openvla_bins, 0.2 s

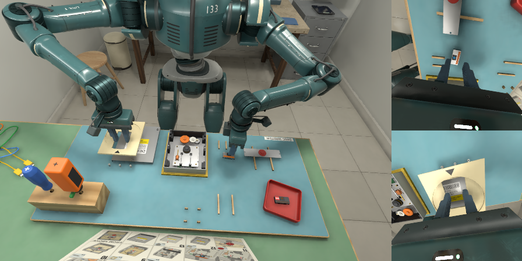R -256 26 685, -4 65 76, -100 -6 0, 30. L 130 62 712, -5 65 76, -15 74 -65, 29. Base. Camera 662, 4 -64 -77

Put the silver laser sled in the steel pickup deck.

128 128 128 128 128 128 81 128 128 129 128 128 128 68 128 128 128
